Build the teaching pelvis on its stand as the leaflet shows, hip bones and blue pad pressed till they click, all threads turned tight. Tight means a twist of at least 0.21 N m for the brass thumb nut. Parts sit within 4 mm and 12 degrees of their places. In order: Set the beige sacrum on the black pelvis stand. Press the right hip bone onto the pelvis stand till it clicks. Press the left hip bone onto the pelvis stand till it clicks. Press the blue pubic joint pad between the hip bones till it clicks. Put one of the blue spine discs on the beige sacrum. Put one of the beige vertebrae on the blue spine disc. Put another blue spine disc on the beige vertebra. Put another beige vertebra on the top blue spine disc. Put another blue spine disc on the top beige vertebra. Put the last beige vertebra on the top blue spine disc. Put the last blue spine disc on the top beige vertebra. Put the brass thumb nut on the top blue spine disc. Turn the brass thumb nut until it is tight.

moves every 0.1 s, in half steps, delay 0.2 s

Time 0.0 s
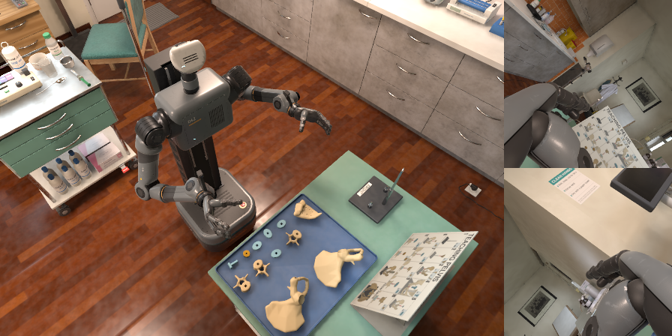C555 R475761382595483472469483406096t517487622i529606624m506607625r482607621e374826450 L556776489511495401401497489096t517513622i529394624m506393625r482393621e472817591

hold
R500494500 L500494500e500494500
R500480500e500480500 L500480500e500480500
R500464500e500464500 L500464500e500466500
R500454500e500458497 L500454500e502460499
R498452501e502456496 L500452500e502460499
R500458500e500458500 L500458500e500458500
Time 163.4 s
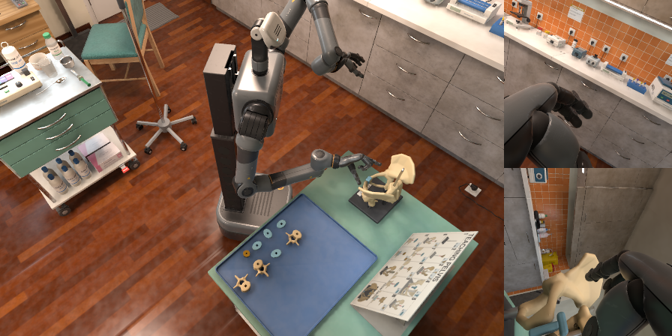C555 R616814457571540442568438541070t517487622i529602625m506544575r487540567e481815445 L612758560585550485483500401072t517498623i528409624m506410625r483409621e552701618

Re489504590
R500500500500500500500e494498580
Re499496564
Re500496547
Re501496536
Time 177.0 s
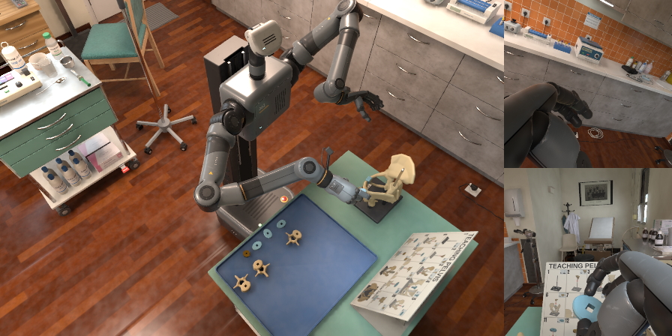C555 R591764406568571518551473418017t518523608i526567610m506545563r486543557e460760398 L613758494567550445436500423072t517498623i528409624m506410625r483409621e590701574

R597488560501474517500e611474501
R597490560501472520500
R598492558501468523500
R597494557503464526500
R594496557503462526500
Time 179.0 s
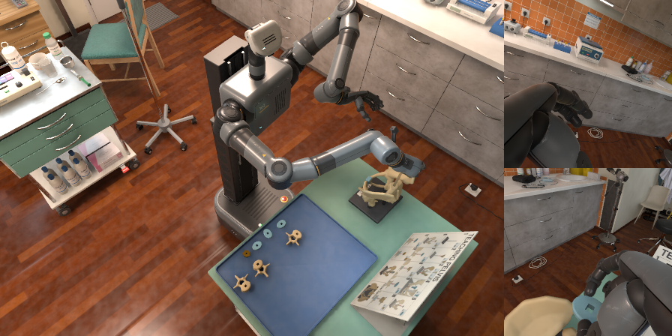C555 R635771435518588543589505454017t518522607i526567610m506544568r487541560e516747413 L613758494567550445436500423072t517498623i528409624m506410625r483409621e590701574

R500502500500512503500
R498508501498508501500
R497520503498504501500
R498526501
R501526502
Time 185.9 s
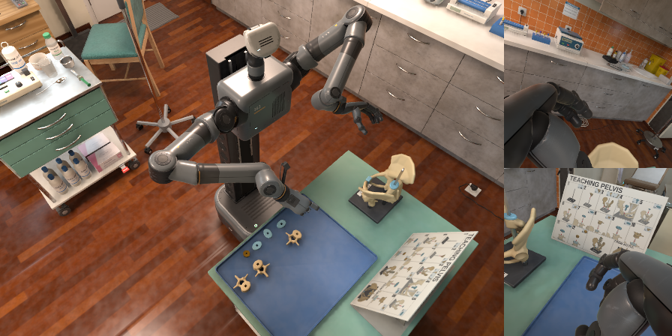C555 R534791406527589537573506432028t517516608i527577609m506543574r487540567e413735417 L606758472556550434423500436072t517498623i528409624m506410625r483409621e597701555

B500500425
B500500421
B500500420
B500500419
R498500501 B500500418
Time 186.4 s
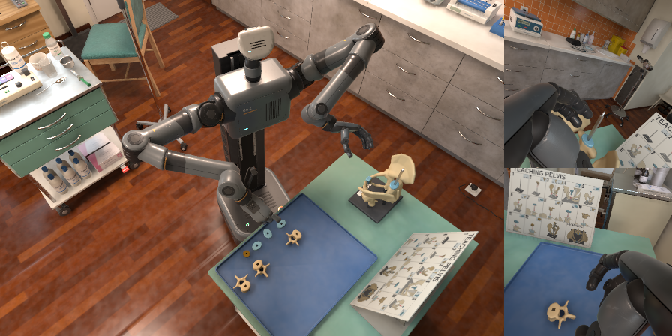C555 R499791398537589528551506414028t517516608i527577609m506543574r487540567e386735442 L586758441535550421409500459072t517498623i528409624m506410625r483409621e601701523

B500500419
B500500421
B500500425
B500500429
B500500435
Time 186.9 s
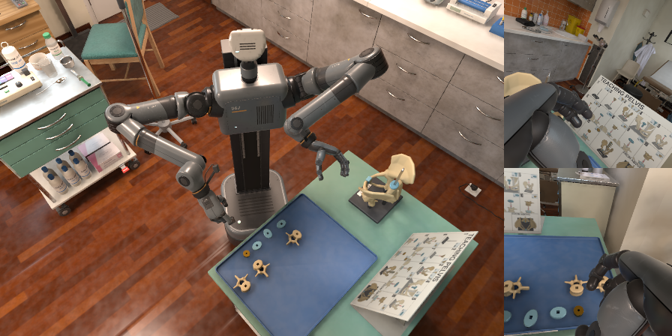C555 R461791401543589516523506403028t517516608i527577609m506543574r487540567e366734476 L557758416510550414401500488072t517498623i528409624m506410625r483409621e596701490

R503498500 B500500442
B500500450
B500500457
L503500500 B500500465
B500500475
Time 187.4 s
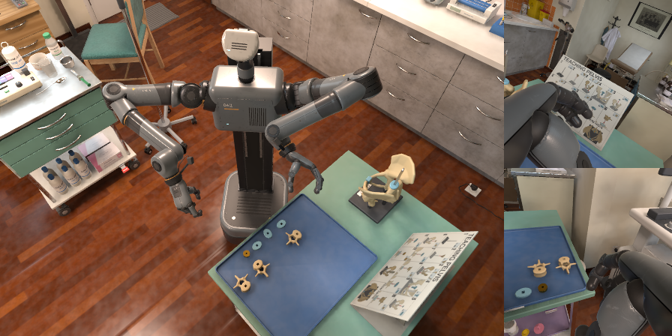C555 R436791409546589506503506400028t517516608i527577609m506543574r487540567e359735502 L532758404492550414400500509072t517498623i528409624m506410625r483409621e586701468

R502500499 B500500485
R504500499 L504500502 B500500494
hold
hold
R500500500 L500500500
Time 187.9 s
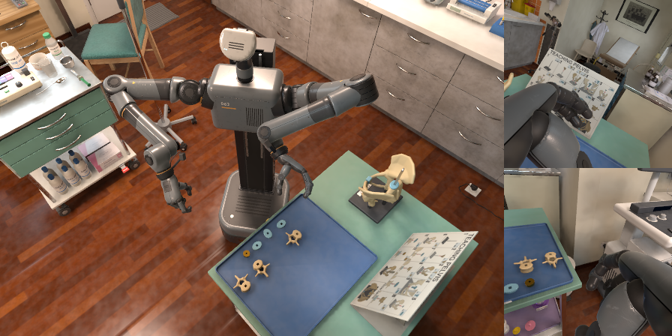C555 R430791412546589504497506400028t517516608i527577609m506543574r487540567e358735509 L527758402487550414401500515072t517498623i528409624m506410625r483409621e583701463

hold
hold
hold
Lt500504500i501496501m500512497r501507499
Lt500509500i501491501m500535481r503531490
Lt500513499i501490500m500542463r504548467
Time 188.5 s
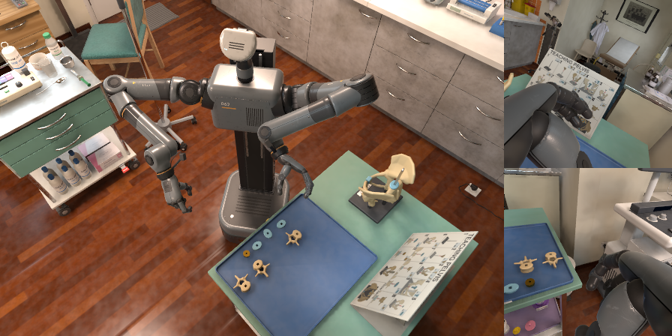C555 R431791412546589504497506400028t517516608i527577609m506543574r487540567e358735509 L527758402487550414401500514072t517498623i528408625m506412624r484410621e583701463

Lt500511498i501491498m500531459r503540452
Lm500513473r501520461
hold
Lm500501494r500501493
Lm500500495r500499495
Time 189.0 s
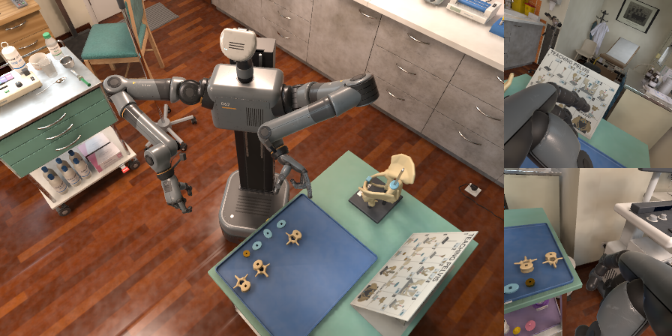C555 R431791412546589504497506400028t517516608i527577609m506543574r487540567e358735509 L527758402487550414401500514070t517512622i529395623m506456580r487460571e583701463

hold
L501502502501500502500
L504508502502498506500
L507516502507496512500
L511526504511494519500
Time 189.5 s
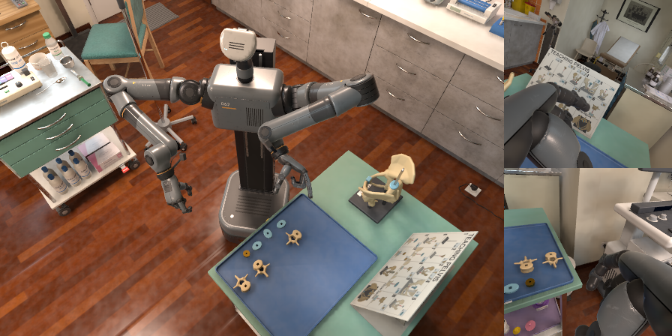C555 R430791412546589504497506400028t517516608i527577609m506543574r487540567e358735509 L527759402487550415401498514071t517513622i529395623m506456575r487459567e584701463

L514536507513492528500e528514518
L515546511518490537500e533518524
L511552517520488546500e540526526
L505556522522482555500e547534528
L496558527525478565500e548542536
